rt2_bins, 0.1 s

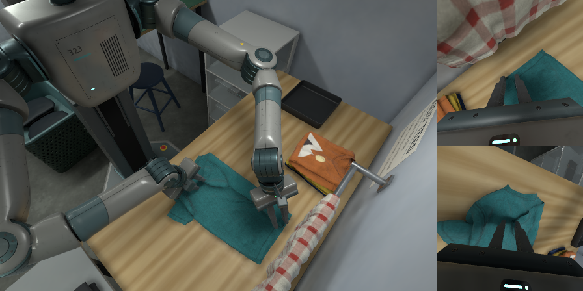R 505 6 815, 0 45 -89, 0 89 45, 26. L 808 76 839, 41 -5 -91, -44 -88 -15, 26. Base. Camera 822 -233 1608, -38 43 -82, 75 67 0

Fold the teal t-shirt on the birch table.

0 129 120 135 121 128 126 203 126 113 134 125 130 137 203 128 128 128
